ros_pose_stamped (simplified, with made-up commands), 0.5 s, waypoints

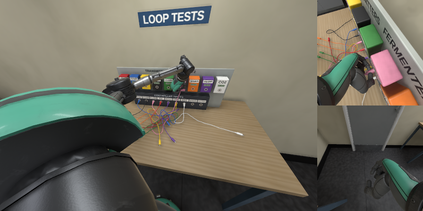R 419 -418 178, 38 26 -89, 26 -95 -17, 10, tips 18 29 106, 18 65 108, 7 43 74, -10 40 66, -22 39 59. L 575 474 172, 57 -4 -82, 56 -71 43, 0, tips 17 -36 106, 18 -57 109, 7 -45 62, -10 -43 56, -22 -42 51. Base. Head 51 37. Camera 86 68 559, 45 63 -64, 78 -62 -6
right_pose: {position: {x: 0.4187, y: -0.4181, z: 0.1776}, orientation: {x: -0.965, y: -0.111, z: -0.209, w: 0.112}}
right_gripper: {position: 0.0099}
right_thumb: {thumb_x: 0.0177, thumb_y: 0.0291, thumb_z: 0.1064}
right_index: {index_x: 0.0177, index_y: 0.0646, index_z: 0.1079}
right_middle: {middle_x: 0.0065, middle_y: 0.0434, middle_z: 0.0739}
right_ring: {ring_x: -0.0095, ring_y: 0.0396, ring_z: 0.0659}
right_little: {little_x: -0.0217, little_y: 0.0389, little_z: 0.0594}
left_pose: {position: {x: 0.5748, y: 0.4744, z: 0.1721}, orientation: {x: 0.885, y: 0.356, z: 0.271, w: 0.131}}
left_gripper: {position: 0.0003}
left_thumb: {thumb_x: 0.0174, thumb_y: -0.0356, thumb_z: 0.1061}
left_index: {index_x: 0.0183, index_y: -0.0566, index_z: 0.1091}
left_middle: {middle_x: 0.0065, middle_y: -0.0453, middle_z: 0.0622}
left_ring: {ring_x: -0.0099, ring_y: -0.0428, ring_z: 0.0556}
left_little: {little_x: -0.0215, little_y: -0.0416, little_z: 0.0509}
base: {forward: 0.0000, left: 0.0000, turn_left: 0.000}
head: {pan: 0.898, tilt: 0.643}

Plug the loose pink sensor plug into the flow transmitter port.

right_pose: {position: {x: 0.4198, y: -0.4177, z: 0.1772}, orientation: {x: -0.965, y: -0.111, z: -0.209, w: 0.112}}
right_thumb: {thumb_x: 0.0177, thumb_y: 0.0288, thumb_z: 0.1069}
right_index: {index_x: 0.0176, index_y: 0.0648, index_z: 0.1083}
right_middle: {middle_x: 0.0065, middle_y: 0.0434, middle_z: 0.0741}
right_ring: {ring_x: -0.0095, ring_y: 0.0397, ring_z: 0.0659}
right_little: {little_x: -0.0216, little_y: 0.0388, little_z: 0.0594}
left_pose: {position: {x: 0.5815, y: 0.4773, z: 0.1752}, orientation: {x: 0.884, y: 0.354, z: 0.274, w: 0.132}}
left_gripper: {position: 0.0000}
left_thumb: {thumb_x: 0.0212, thumb_y: -0.0525, thumb_z: 0.0959}
left_index: {index_x: 0.0221, index_y: -0.0393, index_z: 0.0971}
left_middle: {middle_x: 0.0065, middle_y: -0.0445, middle_z: 0.0628}
left_ring: {ring_x: -0.0100, ring_y: -0.0431, ring_z: 0.0554}
left_little: {little_x: -0.0210, little_y: -0.0411, little_z: 0.0518}
base: {forward: 0.0001, left: 0.0001, turn_left: 0.000}
